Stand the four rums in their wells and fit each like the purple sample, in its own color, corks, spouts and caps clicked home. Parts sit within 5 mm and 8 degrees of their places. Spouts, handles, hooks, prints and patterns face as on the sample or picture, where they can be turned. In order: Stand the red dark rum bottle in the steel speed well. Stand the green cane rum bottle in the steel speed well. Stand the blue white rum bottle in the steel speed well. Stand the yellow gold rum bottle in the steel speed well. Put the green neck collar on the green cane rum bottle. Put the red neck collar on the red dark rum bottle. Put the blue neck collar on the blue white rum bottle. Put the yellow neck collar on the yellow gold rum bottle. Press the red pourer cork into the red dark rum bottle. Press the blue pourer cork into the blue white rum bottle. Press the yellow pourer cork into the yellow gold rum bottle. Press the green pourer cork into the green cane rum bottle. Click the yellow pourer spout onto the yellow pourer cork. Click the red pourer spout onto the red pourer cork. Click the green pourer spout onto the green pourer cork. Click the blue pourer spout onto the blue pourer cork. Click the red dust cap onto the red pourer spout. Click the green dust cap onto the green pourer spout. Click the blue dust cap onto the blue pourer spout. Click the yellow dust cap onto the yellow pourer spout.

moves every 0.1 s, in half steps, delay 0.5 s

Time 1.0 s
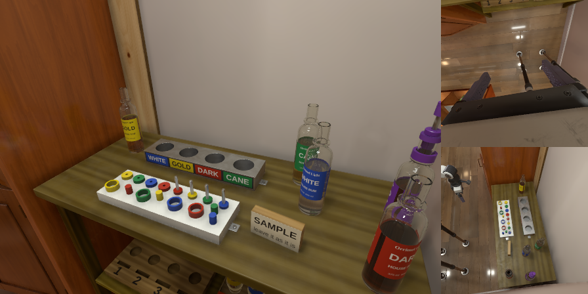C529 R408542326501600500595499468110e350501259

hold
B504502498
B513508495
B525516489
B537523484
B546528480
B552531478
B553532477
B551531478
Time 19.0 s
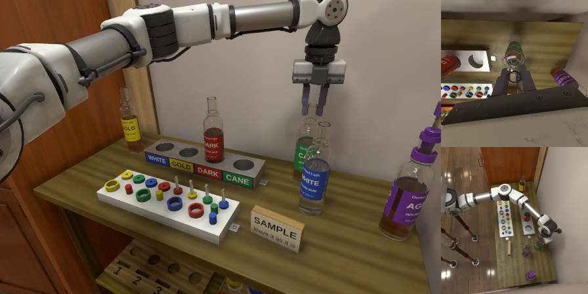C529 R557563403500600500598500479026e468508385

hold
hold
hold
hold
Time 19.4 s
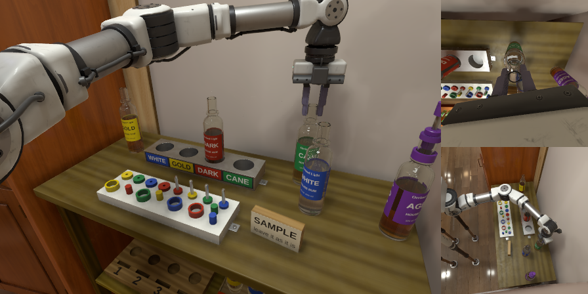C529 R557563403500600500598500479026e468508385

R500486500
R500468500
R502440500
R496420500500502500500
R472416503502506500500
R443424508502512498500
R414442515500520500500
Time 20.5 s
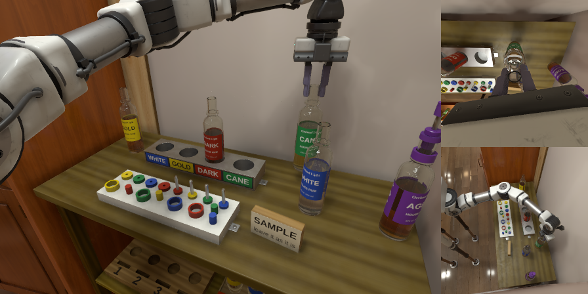C529 R556548403500600500597500477026e467501384

R410510514500524502500
R435522509500518500500
R459526506500510500500
R482520502
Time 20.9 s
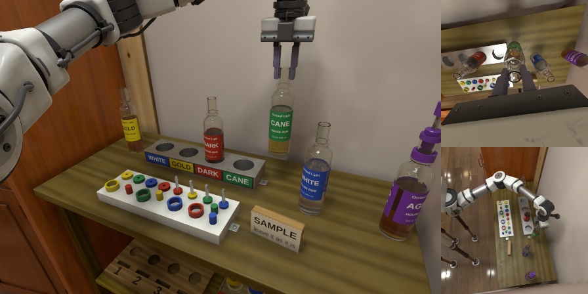C529 R536539406501600500592500461026e448497388

R492512501500502500500
R498504502
hold
hold
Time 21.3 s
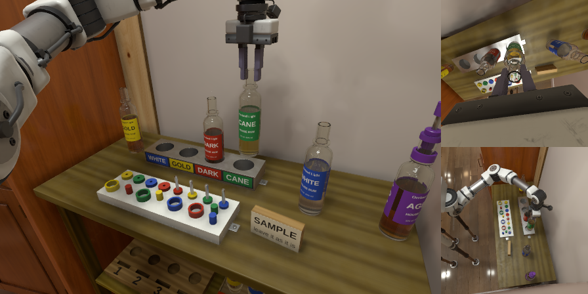C529 R518541409500600500585500447026e430499389

R500496498
hold
hold
hold
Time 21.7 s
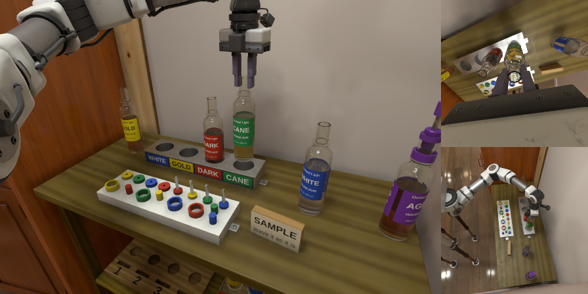C529 R515545410500600500583500445026e427501389

R500510500
R500524500
R500530500
R500528500
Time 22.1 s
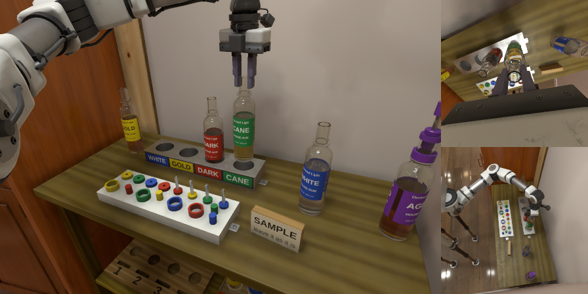C529 R515545410500600500583500445026e427501389

R500534500
R498542500498500502500
R500544498
R500540498
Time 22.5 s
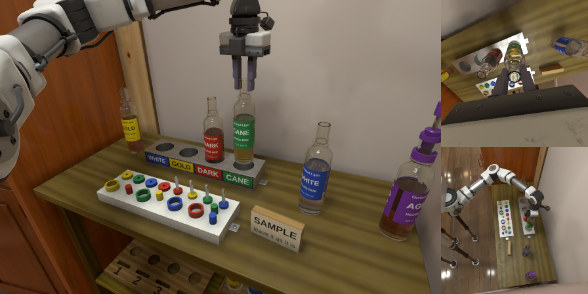C529 R515547410500600500583500445026e427502389

R500524498
hold
hold
hold
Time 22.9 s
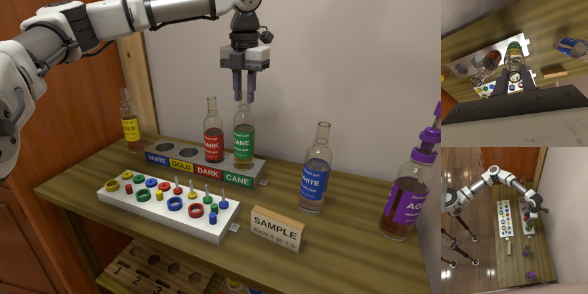C529 R515555410500600500583500445026e426506390

R500504500502500500530
hold
hold
R500504502
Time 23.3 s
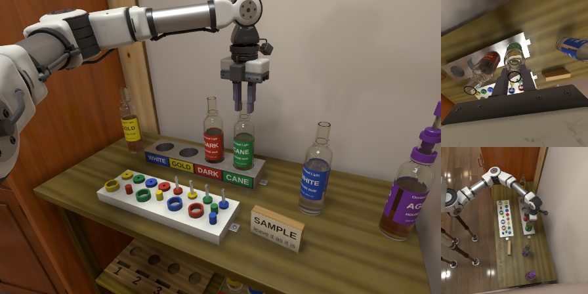C529 R515561409500600499583500445026e426509390

hold
hold
hold
hold
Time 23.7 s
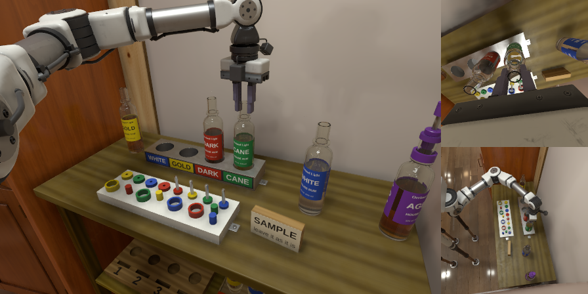C529 R515561409500600500583500445026e426509390

hold
hold
R500484500
R502468498
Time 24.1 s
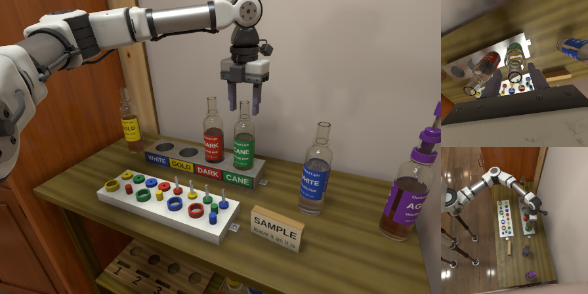C529 R515561409500600500583500445056e426509390

R511452489
R527444475
R549448455500504500500
R569460437498508500500
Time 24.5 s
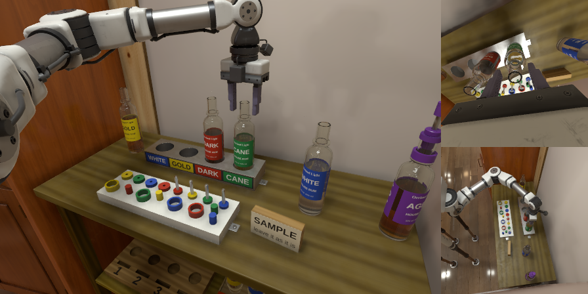C529 R515561409500600500583500445056e426509390

R581470426500510500500
R583478425500510500500
R583484425500510500500
R583490425500510500500
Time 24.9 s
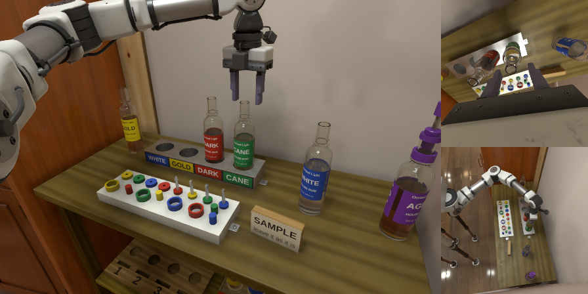C529 R518552407500600500583500445056e429505390

R578500428500510500500
R569512437500508500500
R551524455498506500500
R531530471498504498500
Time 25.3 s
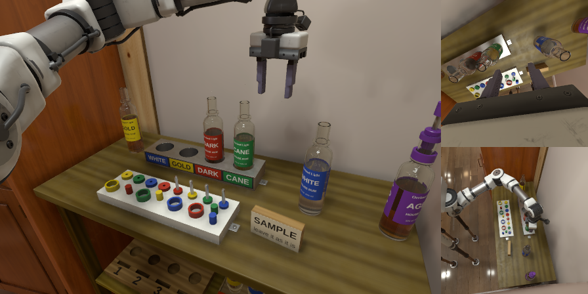C529 R533545393500600500580500440056e443500389

R515524488500502498500
R504516496
hold
hold
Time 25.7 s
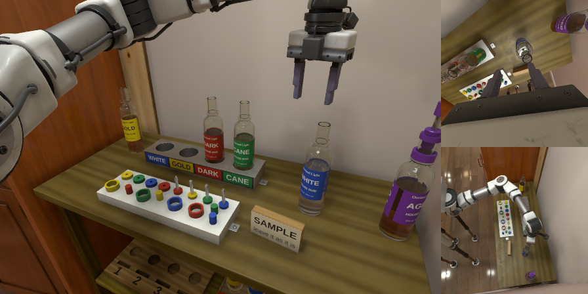C529 R549545378499600500575501434056e460499386

R500500500
hold
hold
hold
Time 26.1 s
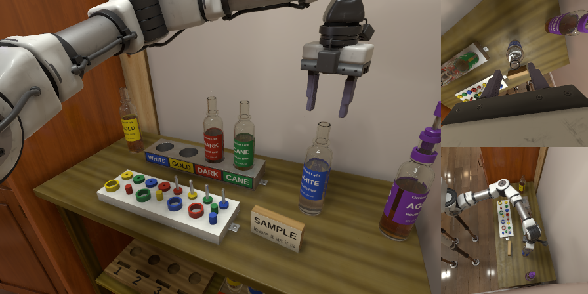C529 R554550374500600500574500433056e464501385

hold
R500524500
R502550500
R502560500
R500552500
R500530500
hold
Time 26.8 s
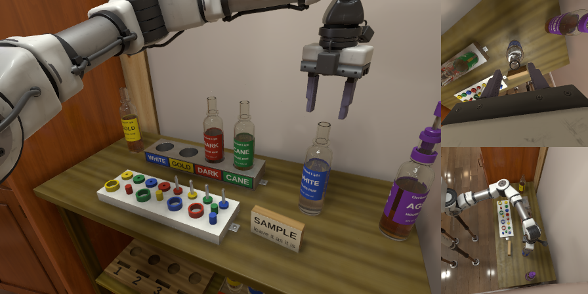C529 R554551374500600500574500433056e464502385

hold
R500500498500500500460
R500500500500500500460
R500500500500500500460
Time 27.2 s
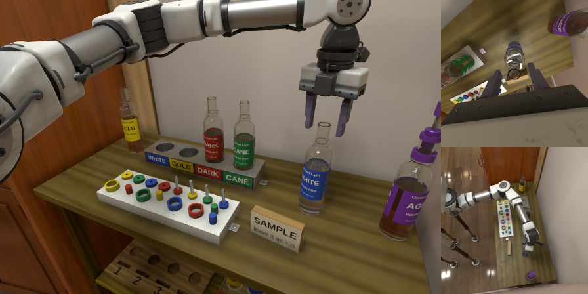C529 R554561374500600500574500433056e464507386

hold
R500498500500500500460
R500498500500500500467
hold
hold
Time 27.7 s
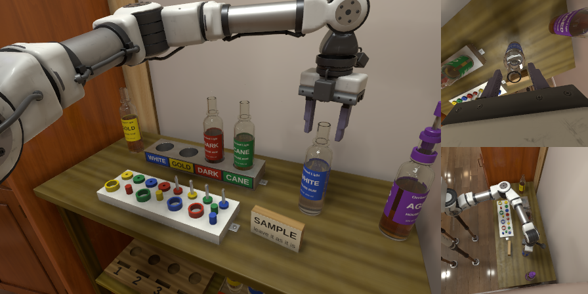C529 R554563374500600500574500433054e464507386

hold
hold
hold
hold
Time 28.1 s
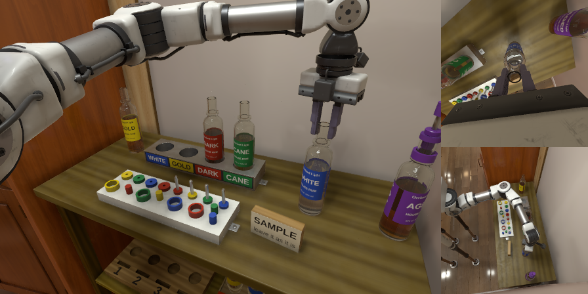C529 R554563374500600500574500433025e464507386

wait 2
R500482500
R500464500
R500440498
R494422499
R471418511
R441432526
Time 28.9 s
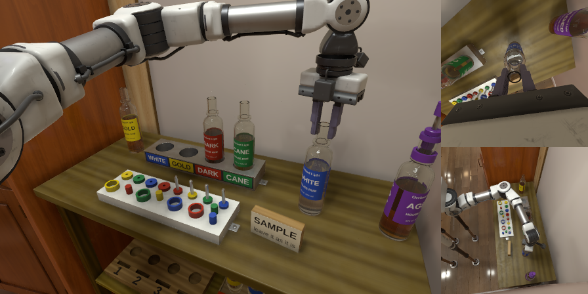C529 R554562374500600500574500433025e464507386

R416454535500496500500
R403470538500490500500
R397482537500488500500
R395486537500488500500
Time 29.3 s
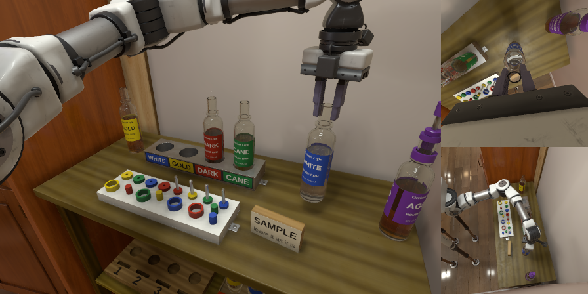C529 R553550374500600500574500433025e464502385

R394488534500488502500
R394490532500486502500
R394490530500486500500
R392490528500486500500e394492478
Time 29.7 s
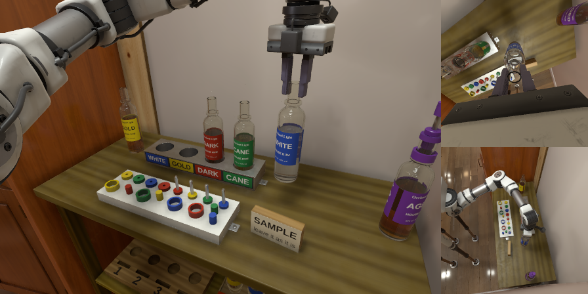C529 R536541381500600500577500437025e448498388

R392488526500488500500e395472464
R394488528500488502500
R401488543500488502500
R411490560500488500500
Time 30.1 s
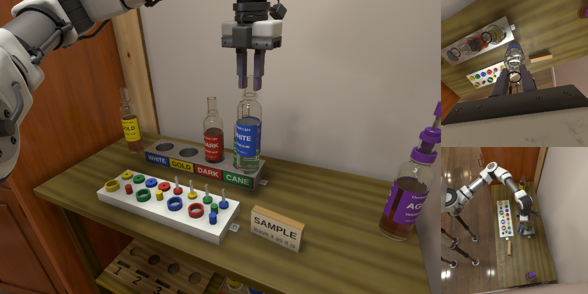C529 R513539389500600500583500444025e427497388

R423494576500486500500
R430500583500486500500
R432504587500488500500
R432508587502488500500
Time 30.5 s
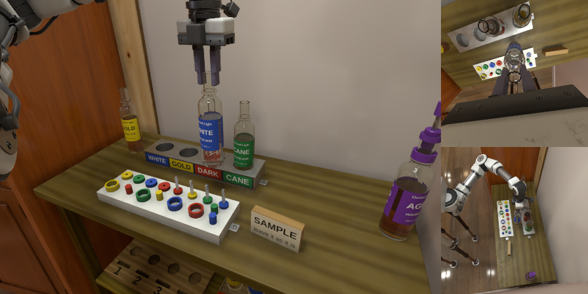C529 R491537395500600499588500452025e405495382

R432510585502488500500
R434512585500486500500
R437512579500488500500
R442514570500490500500
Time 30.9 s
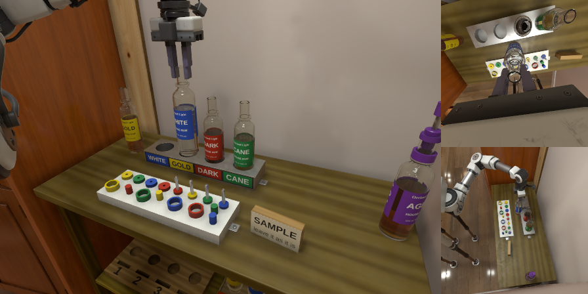C529 R475537411500600499592500460025e394497378

R454512555
R466510538
R481506522
R493504511
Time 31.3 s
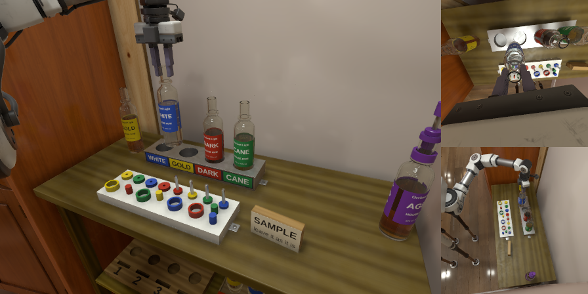C529 R461540429500600500595500469025e390501376

R498500504
hold
hold
hold
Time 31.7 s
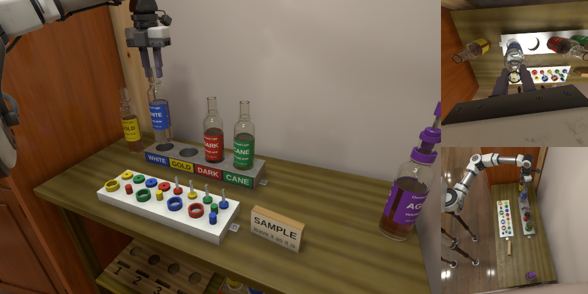C529 R451544440500600500596500472025e389503376

hold
hold
hold
R502508502
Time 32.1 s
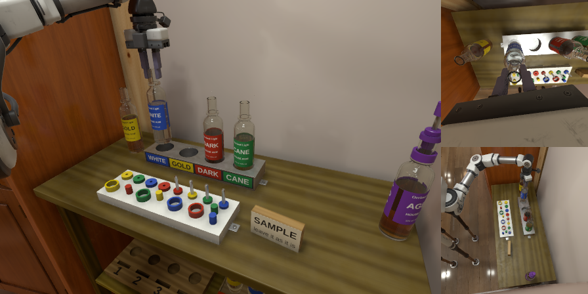C529 R451544441500600500596500472025e389503376

R502522504
R502530504
R500530502500498500500
R500534500500494500500
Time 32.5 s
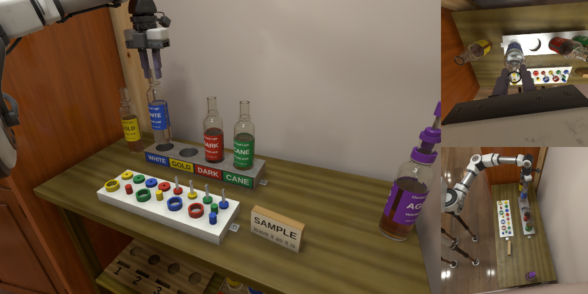C529 R451544441500600500596500472025e389503376

R498542500500492500500
R498544500498490500500
R500540500498490500500
R500524498500492500500
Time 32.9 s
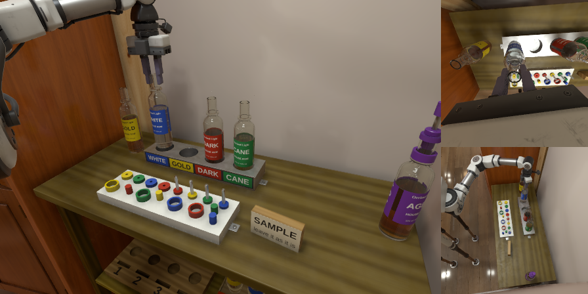C529 R451550442500600500596500472025e389505377

hold
R498496500500500500500
R500496500
R500500500500500500531
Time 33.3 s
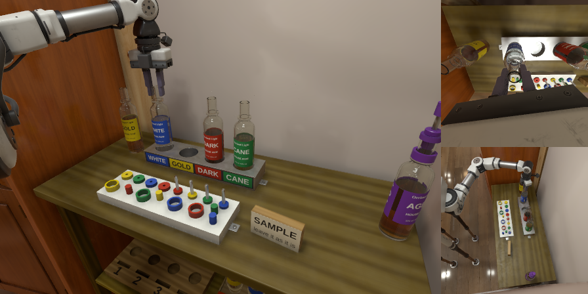C529 R451559442500600500598500478025e388510377

hold
hold
hold
hold
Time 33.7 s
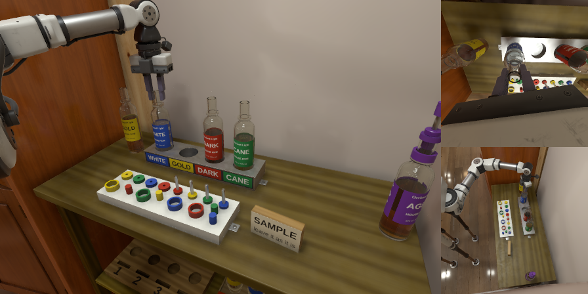C529 R451561442500600500598500480025e388511377

hold
hold
hold
hold
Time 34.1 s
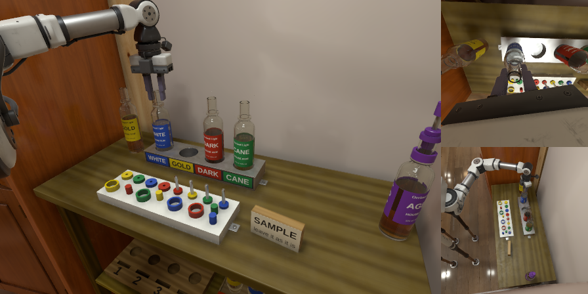C529 R451561442500600500598500480035e387511377

hold
hold
hold
hold
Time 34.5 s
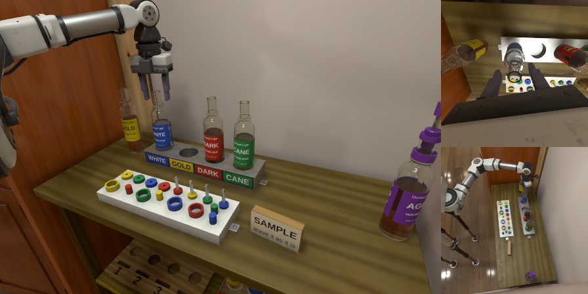C529 R451561441500600500598500480056e388511377

R500502500
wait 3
R500486500
R500468500
R492450503
R479440510
R453444525500498500500
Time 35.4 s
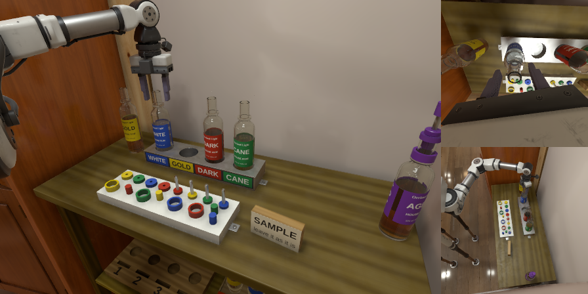C529 R451561441500600500598500480056e388512377

R429454538500496500500
R415470545500494500500
R410480546
R415496545500496500500
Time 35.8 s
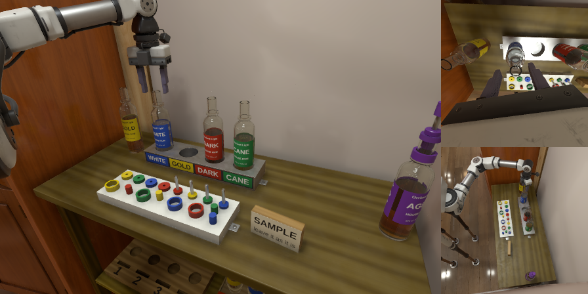C529 R450554442500600500598500480056e388509377

R425508540500496500500
R444522530
R464528520502498502500
R483524510
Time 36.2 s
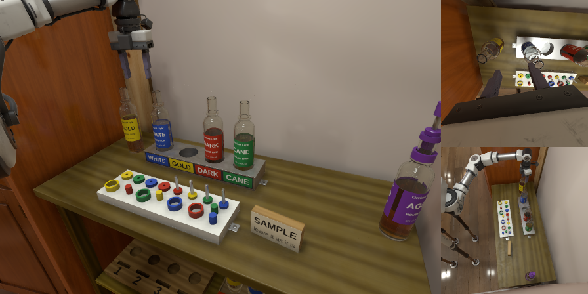C529 R435545450500600500599500483056e387504375

R494514503
hold
R500502500
hold
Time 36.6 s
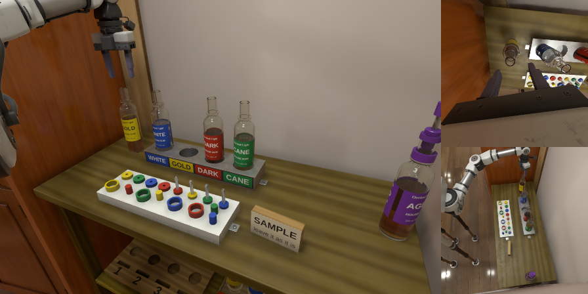C529 R421548458501600499599499485056e387505375

hold
hold
hold
hold
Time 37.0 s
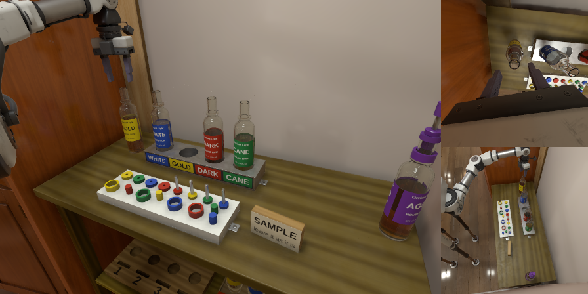C529 R419551458500600500599500486056e386506375

R500526502
R500550502
R500560502
R500552502
R500530502
R500510500
hold
R500500500500500500460
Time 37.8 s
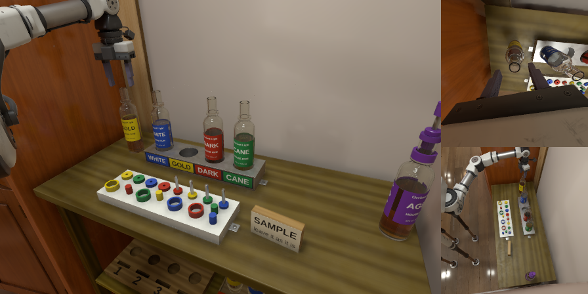C529 R419556459500600500599500486056e386509375

R500500500500500500460
R500500500500500500460
R500500500
R500500500500500500460
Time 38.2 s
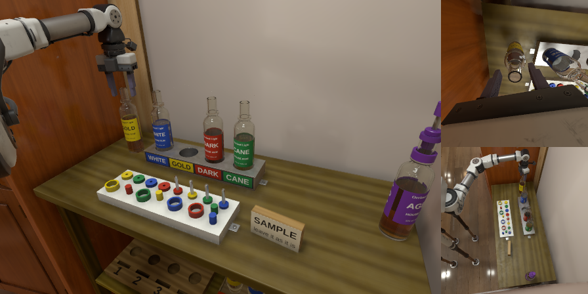C529 R420563459500600500599500486056e385512375

R500500500500500500463
hold
hold
hold
hold
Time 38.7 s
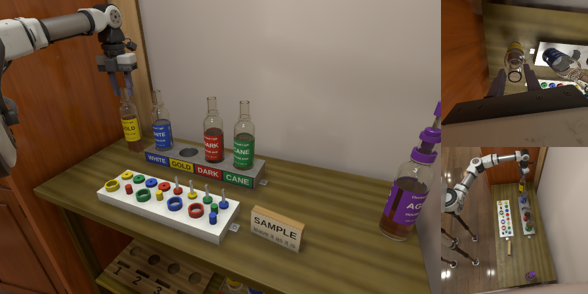C529 R419563459500600500599500486030e385512375

R500486500
R500470500
R502442500
R504422498
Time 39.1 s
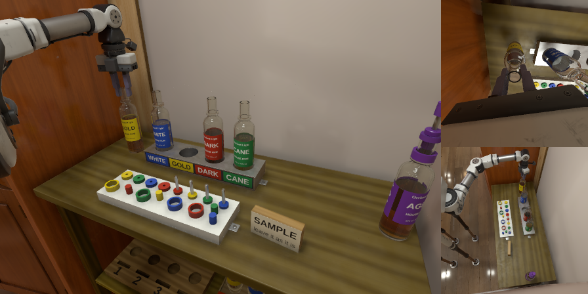C529 R420563459500600500599500486026e385512375

R526414503
R550422506500502500500
R578440509500508500500
R593456512502510498500
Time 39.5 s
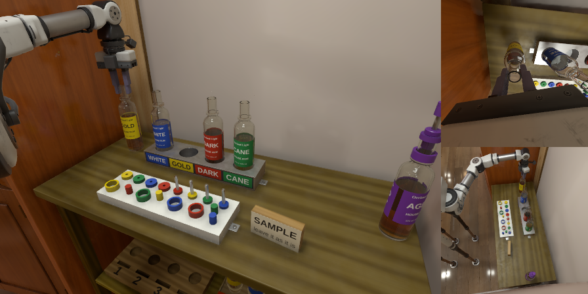C529 R419559459500600500599500486026e385511375

R603466512502512498500
R604470508500512500500
R603476497500512500500
R602480487502512500500
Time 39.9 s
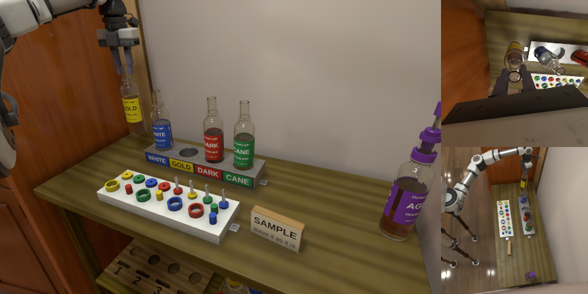C529 R426543460499600499599500485026e391503377

R594486466500512500500
R585494445500512500500
R565508425500510500500
R546518415500510500500
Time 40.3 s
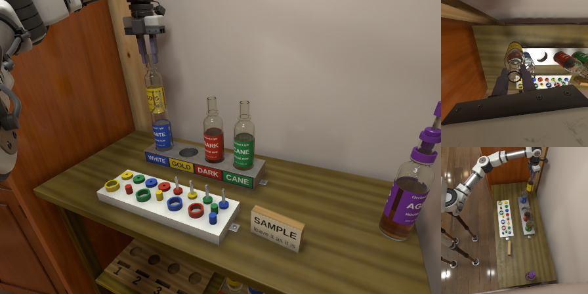C529 R448537462500600499597500476026e404499383

R528524411498510500500
R515526417498510500500
R503526434500508500500
R499524454500504500500
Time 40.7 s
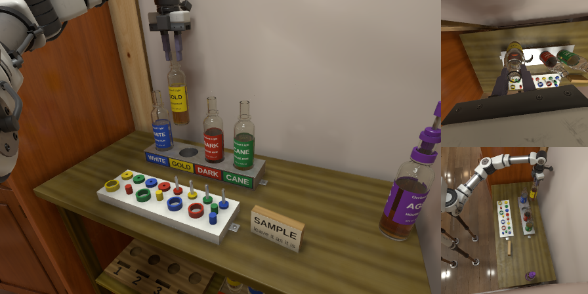C529 R467535453500600500595500468026e411498385

R497516473
R499508488
R498502496
hold
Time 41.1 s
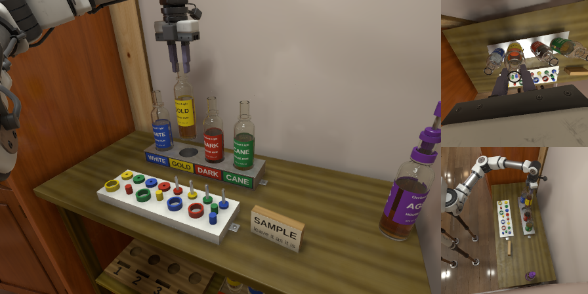C529 R473541436500600500592500461026e402500382

hold
hold
hold
hold
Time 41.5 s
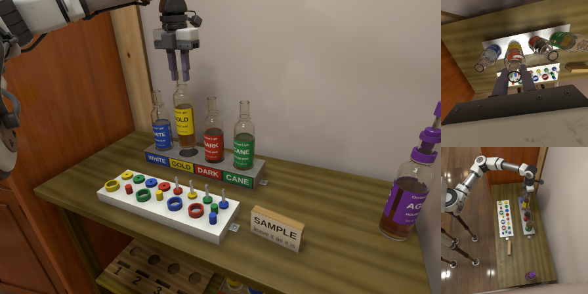C529 R472544431500600500592500460026e398502381

hold
R500510502
R502522502
R502530502
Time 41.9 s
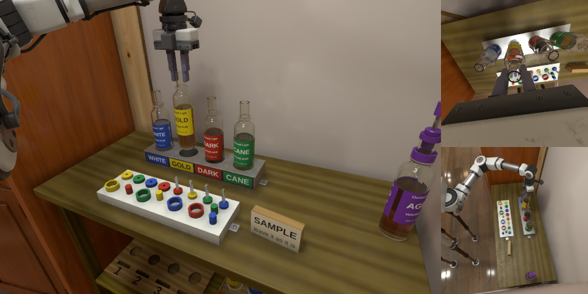C529 R472545431500600500592500460026e398502381

R500530502
R498534500
R500540500
R500544500
